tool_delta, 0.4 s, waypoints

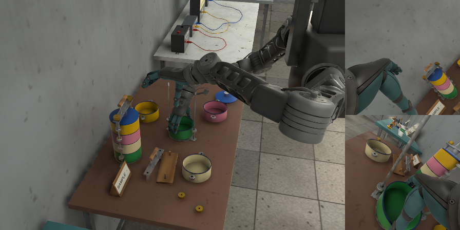R 35 1065 1415, -1 100 1, -57 0 -82, 96, tips 16 -20 119, 21 113 120, 4 113 123, -12 109 121. L -41 650 1042, -41 91 11, 79 41 -46, 96, tips 15 12 123, 21 -106 124, 4 -106 125, -13 -107 122. Base. Camera 1125, -1 58 81, 100 1 0

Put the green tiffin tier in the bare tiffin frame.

R500500508501500500500t496527505i498478506m501485502r502489503 L501500500500500500500t500500500m500500500 B500500500
